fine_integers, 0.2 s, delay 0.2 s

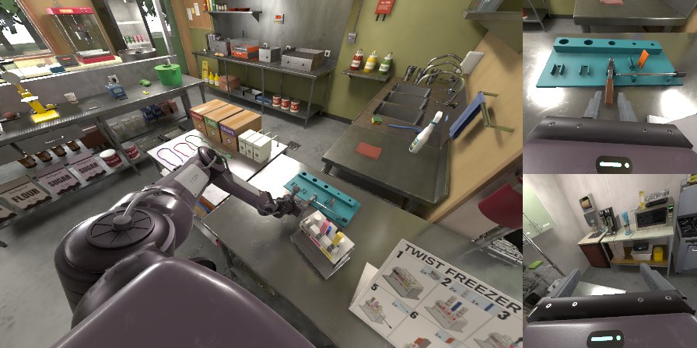R 110 -656 594, 49 -83 -26, -87 -43 -24, 110. L 646 233 48, 80 -15 -58, -19 -98 0, 29. Base. Head 40 44. Camera 117 53 757, 55 47 -69, 65 -76 0
11010,-65555,59415,17416,-13087,15394,11000,64637,23334,4842,27029,-2547,14026,2912,0,0,0,7020,7648

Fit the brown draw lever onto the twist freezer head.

11026,-65558,59405,17425,-13092,15382,11000,65132,23266,4645,27038,-2550,14017,2912,6,-6,3,6996,7647
